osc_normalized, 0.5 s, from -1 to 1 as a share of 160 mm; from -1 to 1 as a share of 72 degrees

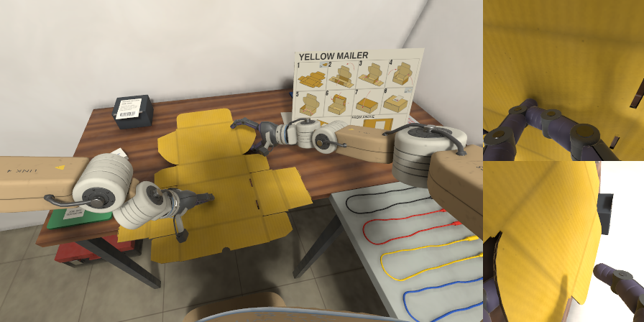R 617 -107 915, 53 76 -38, 21 31 93, 62, tips 0 -40 146, 0 38 146. L 412 48 869, 43 -34 -84, -2 92 -38, 0, tips 0 -28 136, 0 -36 156. Base. Camera 94 -15 1408, 63 -12 -76, -19 -98 0

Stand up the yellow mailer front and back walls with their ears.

[-0.388, 0.082, 0.342, -0.041, -0.077, 0.163, 0.08, 0.000, 0.007, -0.001, 0.000, 0.000, 0.000, 0.001, -0.003, 0.000, 0.000, 0.000, 0.000, 1.00, 0.000, 0.000, 0.000, 0.000, 0.009, -0.005, 0.000, 0.000, 0.000]
